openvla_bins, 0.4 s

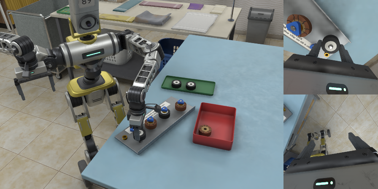R -423 -9 1087, 5 81 59, -89 30 -34, 110. L -11 169 1179, 5 81 59, -23 58 -78, 57. Base. Camera 891, -5 -81 -59

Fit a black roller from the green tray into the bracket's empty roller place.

128 128 128 128 128 128 255 129 137 135 128 128 128 109 128 128 128
